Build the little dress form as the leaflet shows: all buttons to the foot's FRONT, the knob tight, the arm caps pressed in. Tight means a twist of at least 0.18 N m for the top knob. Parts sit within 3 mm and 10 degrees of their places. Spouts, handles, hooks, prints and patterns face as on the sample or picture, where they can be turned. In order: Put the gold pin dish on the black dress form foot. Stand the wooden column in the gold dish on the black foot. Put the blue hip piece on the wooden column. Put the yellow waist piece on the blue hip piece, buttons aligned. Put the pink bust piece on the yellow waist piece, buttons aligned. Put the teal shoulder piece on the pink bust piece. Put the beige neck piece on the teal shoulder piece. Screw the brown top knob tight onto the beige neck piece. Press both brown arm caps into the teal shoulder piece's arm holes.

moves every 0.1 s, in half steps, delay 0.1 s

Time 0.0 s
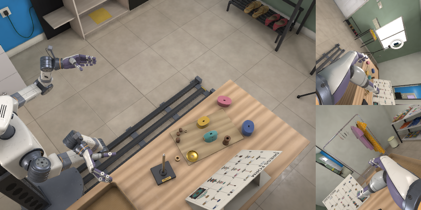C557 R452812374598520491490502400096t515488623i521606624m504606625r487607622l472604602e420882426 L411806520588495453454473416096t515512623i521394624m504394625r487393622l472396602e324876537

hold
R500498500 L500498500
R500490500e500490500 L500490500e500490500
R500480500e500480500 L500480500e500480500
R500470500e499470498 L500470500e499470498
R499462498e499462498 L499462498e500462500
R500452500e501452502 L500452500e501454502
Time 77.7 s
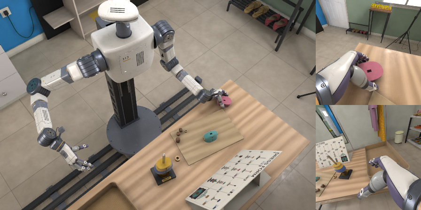C557 R417845401574564522529500404096t515488623i521606624m504606625r487607622l472604602e345821490 L620909523562575478468500405074t515498625i521409626m504409626r487408622l473413610e527863570

Lt500490500i500510500m500511500r500511500
Lt500495500i500501500m500501500r500504500l499496498
Lt501482499i500506500m500502499
Lt501469496i500511499m500505498
Lt501468495i499515499m500508498r500504499
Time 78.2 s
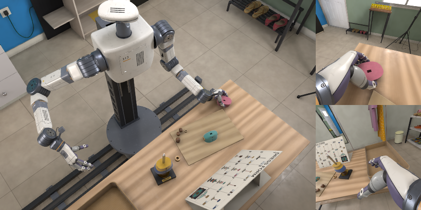C557 R417845401574564522529500404096t515488623i521606624m504606625r487607622l472604602e345821490 L620909523562575478468500405065t516493625i521413626m504414626r487416622l472415609e527863570

Lt501468494i499519498m500512498l500503500
Li500520498m500513498
Lr501505500
hold
hold
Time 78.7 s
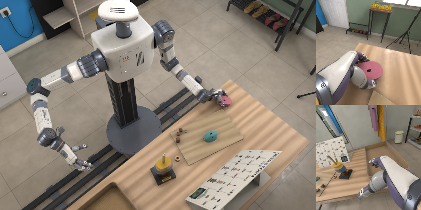C557 R417845401574564522529500404096t515488623i521606624m504606625r487607622l472604602e345821490 L620909523562575478468500405063t515492624i521413625m504415625r487417621l472418609e527863570

L500480500
L499460498500502500500
L495444482500508500500e506496510
L491436463500514500500e510496505
L485440436500522500500e511498495
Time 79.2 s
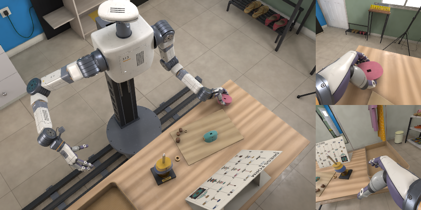C557 R417845401574564522529500404096t515488623i521606624m504606625r487607622l472604602e345821490 L620900520561575476464500407063t515492624i521414625m504415625r488417622l472418609e528862571

L481450415500530500500e513500487
L478454405500534500500e518502484
L475454405500536500500
L475454405500538500500
L473456406500538500500
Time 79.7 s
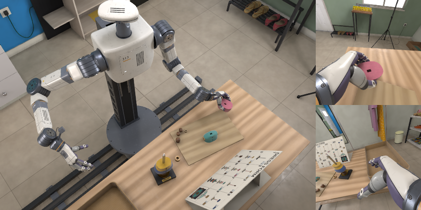C557 R417845401574564522529500404096t515488623i521606624m504606625r487607622l472604602e345821490 L614887497552576460440500420063t515492624i521414625m504415625r488417622l472418609e532863567

L471456409499538498500e526496481
L469456413497538499500
L468456416498540501500
L466456417500540500500
L464458421500540500500e532492480
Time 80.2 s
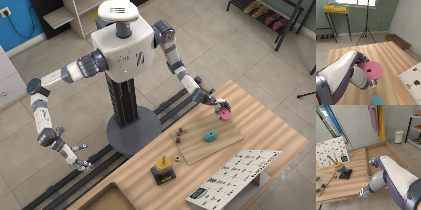C557 R417845401574564522529500404096t515488623i521606624m504606625r487607622l472604602e345821490 L605876474535575445416500446063t515492624i521414625m504415625r488417622l472418609e539862561

L461458423500540500500e533490481
L459458429500540500500e530490481
L456458431498538501500e527492478
L452458436498538501500e528492477
L449458438500540500500
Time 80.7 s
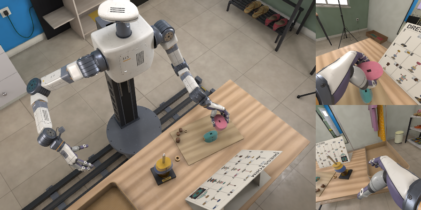C557 R417845401574564522529500404096t515488623i521606624m504606625r487607622l472604602e345821490 L594865454514575436402500478063t515492624i521414625m504415625r488417622l472418609e547859555

L446460442500540500500
L444460446498540501500
L442462449498538501500e527486476
L438460451500538500500
L435462454500538500500
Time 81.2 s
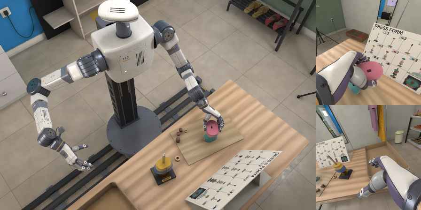C557 R417845401574564522529500404096t515488623i521606624m504606625r487607622l472604602e345821490 L578855439491575435401500513063t515492624i521414625m504415625r488417622l472418609e553856548

L434462456498540501500
L429462460498540501500
L427462463500538500500
L423462464500538500500e518482460
L421462465500540500500t501467495i499518499m501511499e518480458
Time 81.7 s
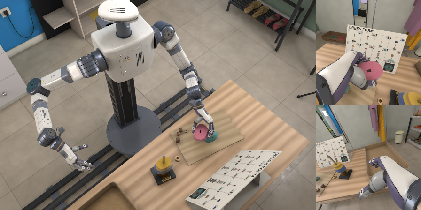C557 R417845401574564522529500404096t515488623i521606624m504606625r487607622l472604602e345821490 L559845428469575442412500547063t515492624i521414625m504415625r488417622l472418609e557853538

L419462466498540501500e513482454
L416462468498540501500
L413462468500538500500
L414466465500538500500
L417474455498536501500
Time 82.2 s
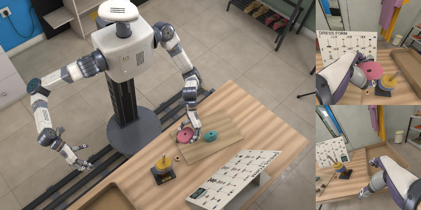C557 R417845401574564522529500404096t515488623i521606624m504606625r487607622l472604602e345821490 L536835420451575456433500575063t515492624i521413625m504415626r488417622l472418609e559848524

L425484446498532501500e492474439
L433494439500528500500e506460439
L440500436500524500500e516452443
L453504445500518500500e517456452
L465508456500512500500e515462464
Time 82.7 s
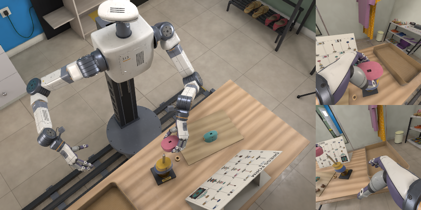C557 R417845401573564522529500404096t515488623i521606624m504606625r487607622l472604602e345821490 L517833406441575471456500590063t515492624i521413625m504415626r488417622l472418609e560838509

L476512470500506500500e512472478
L484512479e503486486
L491510489e498496494
hold
hold
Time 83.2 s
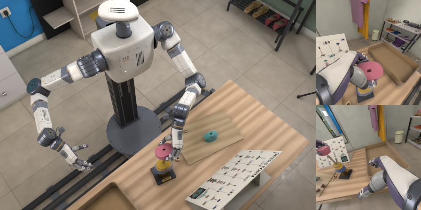C557 R417845401574564522529500404096t515488623i521606624m504606625r487607622l472604602e345821490 L512835400439575473459500591063t515492624i521413625m504415626r488417622l472418609e561834505

hold
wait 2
L502502499
L503504498
L503508498
L503510498
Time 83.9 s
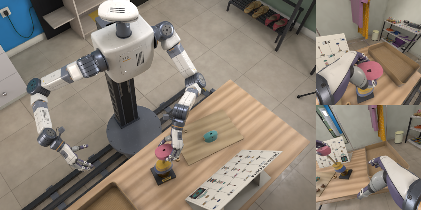C557 R417845401574564522529500404096t515488623i521606624m504606625r487607622l472604602e345821490 L512836399439575473459500591063t515492624i521413625m504415626r488417622l472418609e561834505

L502512499
L500512500
L498512501
L500510500
L500510500
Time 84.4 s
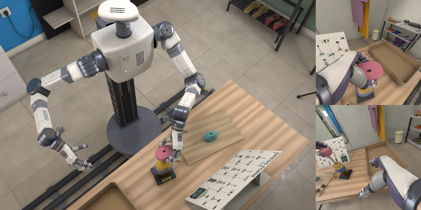C557 R417845401574564522529500404096t515488623i521606624m504606625r487607622l472604602e345821490 L513839399439575473459500591063t515492624i521414625m504415626r488417622l472418609e560836506

L500512500
L500512500
L500512500
L500510500
hold
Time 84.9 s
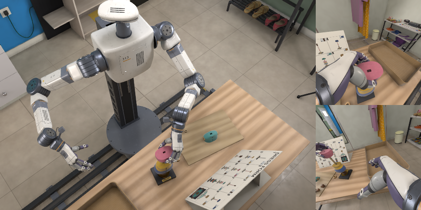C557 R417845401574564522529500404096t515488623i521606624m504606625r487607622l472604602e345821490 L513842399439575473459500591063t515492624i521413625m504415626r488417622l472418609e560837507

hold
hold
L501518502
L500540500
L500566500
L500576500
